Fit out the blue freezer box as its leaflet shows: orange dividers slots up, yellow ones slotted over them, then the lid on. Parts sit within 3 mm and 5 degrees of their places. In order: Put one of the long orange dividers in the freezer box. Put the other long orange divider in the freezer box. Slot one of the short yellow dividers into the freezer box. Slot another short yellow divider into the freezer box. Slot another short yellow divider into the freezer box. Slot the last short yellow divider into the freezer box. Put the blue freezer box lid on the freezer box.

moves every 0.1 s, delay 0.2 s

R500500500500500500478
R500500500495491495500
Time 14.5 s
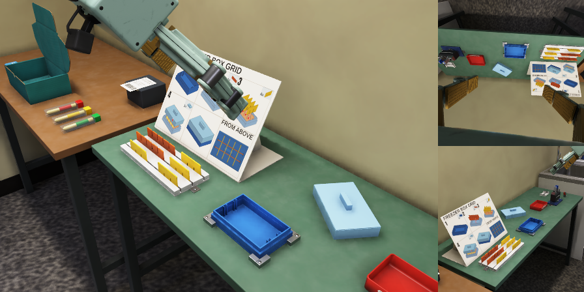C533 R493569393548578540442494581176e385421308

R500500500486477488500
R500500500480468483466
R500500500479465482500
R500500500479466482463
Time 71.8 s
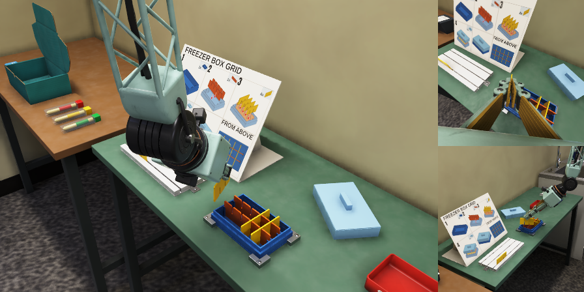C533 R502643437531570564589502454001e463469358

R521505483499521498500
R520505485499520498500
R514504489499515499500
R508503493499510499500
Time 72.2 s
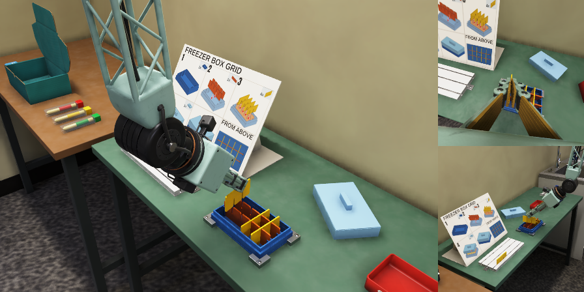C533 R511646429547571552573502431001e460470361

R504502497499506499500
R502501499
hold
hold
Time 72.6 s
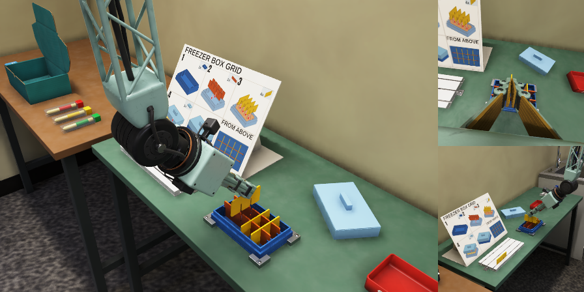C533 R514647426554571545563501423001e457472364

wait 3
R501502501500500499500
R501504501
R501507501
R500509500
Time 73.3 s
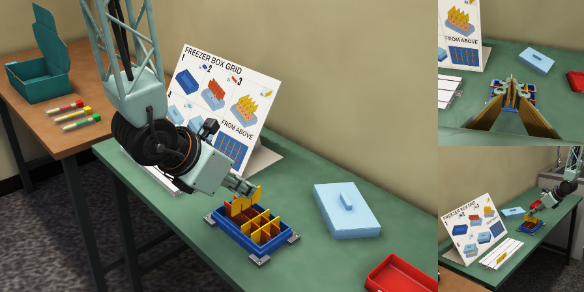C533 R515647426555571545563500423001e457472364

R500511500
R500511500
R500509500
R500508500
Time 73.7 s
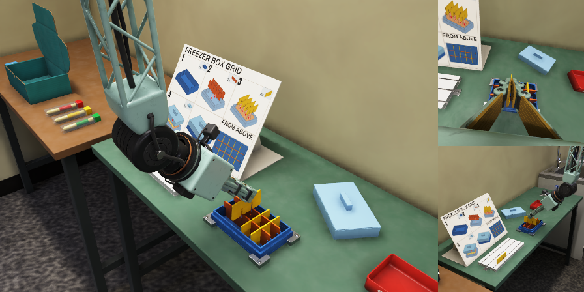C533 R515651426555571545563500423001e459476368

R500509500
R500510500
R500510500
R500510500
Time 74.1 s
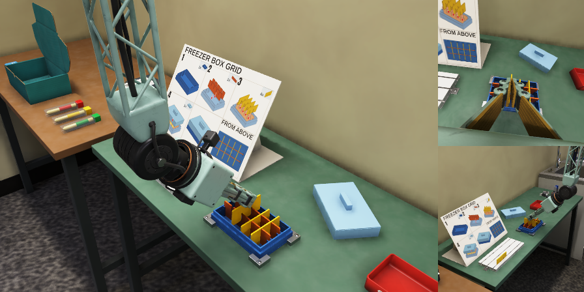C533 R515655426555571544563500422001e460480370

R500510500
R500509500
R500505500
R500502500
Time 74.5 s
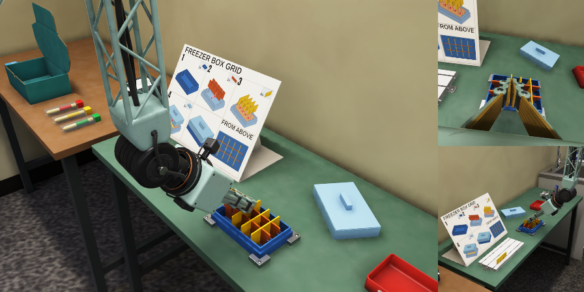C533 R515659426555571545563500423001e461482372

hold
hold
hold
R500501500500500500512
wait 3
